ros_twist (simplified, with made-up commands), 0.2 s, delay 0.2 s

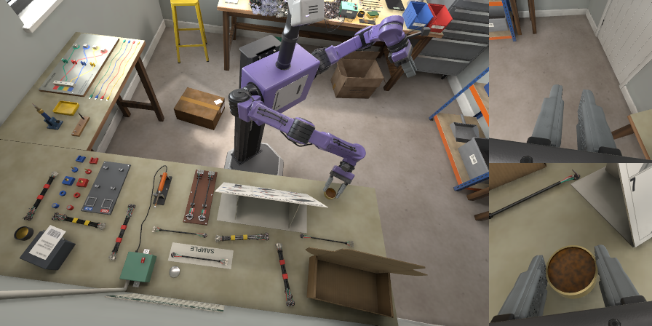R 586 -73 66, 31 -76 -57, -92 -38 0, 52. L 422 385 439, 72 34 -60, 42 -91 0, 20. Base. Camera 619 -683 1057, -35 32 -88, 59 80 6

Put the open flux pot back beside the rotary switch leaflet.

right_twist: {linear: {x: 0.001, y: 0.001, z: -0.065}, angular: {x: 0.00, y: 0.00, z: 0.00}}
right_gripper: {position: 0.042}
left_twist: {linear: {x: 0.000, y: 0.000, z: 0.000}, angular: {x: 0.00, y: 0.00, z: 0.00}}
left_gripper: {position: 0.020}
cmd_vel: {linear: {x: 0.000, y: 0.000}, angular: {z: 0.00}}
